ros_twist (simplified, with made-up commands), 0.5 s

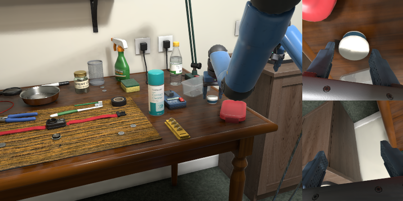R 603 -108 164, 43 -8 -90, 17 98 0, 94. L 667 95 31, 30 -7 -95, 21 98 0, 62. Camera -508 591 533, 91 -16 -39, -19 -98 -3

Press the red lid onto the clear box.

right_twist: {linear: {x: 0.000, y: 0.000, z: 0.000}, angular: {x: 0.00, y: 0.00, z: 0.00}}
right_gripper: {position: 0.094}
left_twist: {linear: {x: -0.015, y: 0.003, z: 0.039}, angular: {x: 0.00, y: 0.00, z: -0.02}}
left_gripper: {position: 0.062}
